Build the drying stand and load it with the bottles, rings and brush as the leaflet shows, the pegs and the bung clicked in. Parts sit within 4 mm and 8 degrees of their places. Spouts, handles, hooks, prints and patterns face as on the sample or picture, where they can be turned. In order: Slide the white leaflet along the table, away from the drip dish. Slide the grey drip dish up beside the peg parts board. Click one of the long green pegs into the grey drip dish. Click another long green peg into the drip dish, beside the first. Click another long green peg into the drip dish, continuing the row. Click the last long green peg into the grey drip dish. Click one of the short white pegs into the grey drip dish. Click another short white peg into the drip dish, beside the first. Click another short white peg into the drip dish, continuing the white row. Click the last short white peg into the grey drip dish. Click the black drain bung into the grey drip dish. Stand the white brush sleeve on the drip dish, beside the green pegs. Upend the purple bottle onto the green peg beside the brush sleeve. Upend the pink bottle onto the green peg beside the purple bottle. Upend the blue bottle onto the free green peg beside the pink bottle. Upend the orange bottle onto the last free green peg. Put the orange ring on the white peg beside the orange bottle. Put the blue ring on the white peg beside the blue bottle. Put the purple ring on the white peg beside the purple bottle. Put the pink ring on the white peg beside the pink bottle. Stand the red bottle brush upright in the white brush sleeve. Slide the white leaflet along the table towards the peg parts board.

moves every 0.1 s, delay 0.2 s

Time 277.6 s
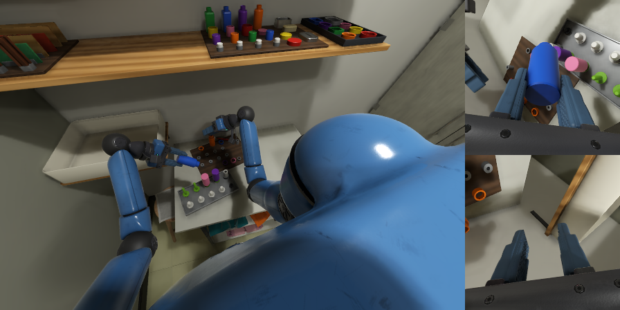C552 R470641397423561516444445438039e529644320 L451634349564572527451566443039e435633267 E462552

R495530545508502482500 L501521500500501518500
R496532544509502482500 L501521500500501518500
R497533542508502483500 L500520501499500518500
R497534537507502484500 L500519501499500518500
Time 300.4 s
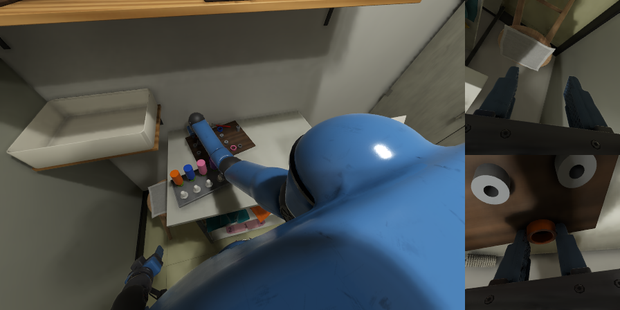C552 R446674426477587545411500455034e502627333 L424682268475582551422514439058e475641166 E462552

R504472475500498502500
R504472464499497503500
R504474457499496503500
R504477453500496503500
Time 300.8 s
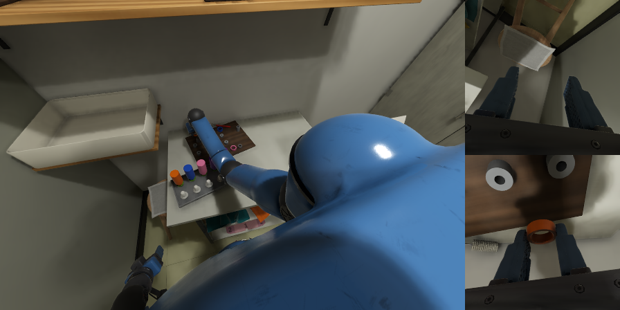C552 R447664420475586544412498453034e504631329 L424682268475582551422514439058e475641166 E462552

R503479452500497502500
R502481451500497501500
R502483450500497500500
R501485450500497500500
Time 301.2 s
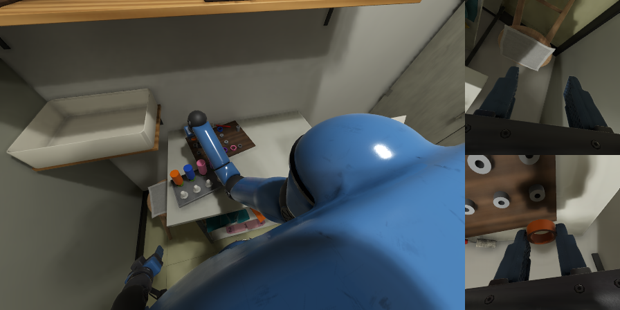C552 R449653400469585543414495449034e508640318 L424682268475582551422514439058e475641166 E462552

R501485450500497500500
R501486450500497500500
R501487449500497500500
R501489448501496501500
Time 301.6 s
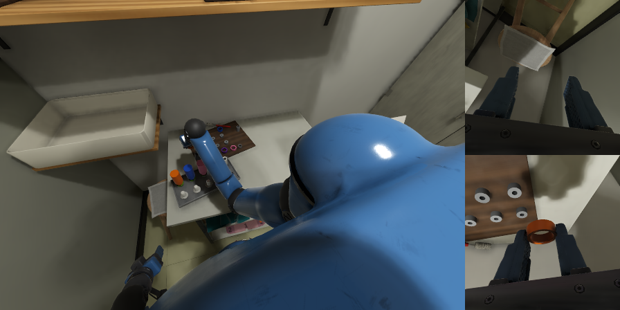C552 R450645378467584542417495445034e511646307 L424682268475582551422514439058e475641166 E462552

R501492448501495501500
R499498448500495500500
R497505449500496499500
R495516452499496497500
